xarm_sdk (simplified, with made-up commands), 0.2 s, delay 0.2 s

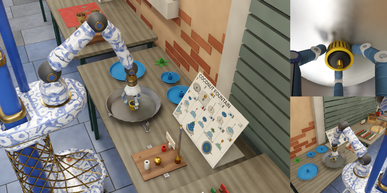R 463 -103 773, 1 -1 -100, 78 -63 2, 56, tips 0 -35 146, 31 18 147, -32 18 147. Base. Camera -209 -1320 2046, 40 64 -66, 85 -53 0
arm.set_servo_cartesian([462.8, -102.6, 773.5, 179.1, 0.1, 50.9])
arm.set_gripper_position(333)
arm.move_thumb(0.0, -34.7, 146.3)
arm.move_index(31.0, 18.3, 146.7)
arm.move_middle(-31.9, 18.3, 146.8)
base.move(0.0, 0.0, 0.0)

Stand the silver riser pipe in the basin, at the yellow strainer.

arm.set_servo_cartesian([462.9, -102.7, 821.9, 179.1, 0.1, 50.9])
arm.set_gripper_position(396)
arm.move_thumb(0.0, -41.4, 146.3)
arm.move_index(35.8, 20.6, 146.7)
arm.move_middle(-35.9, 20.3, 146.8)
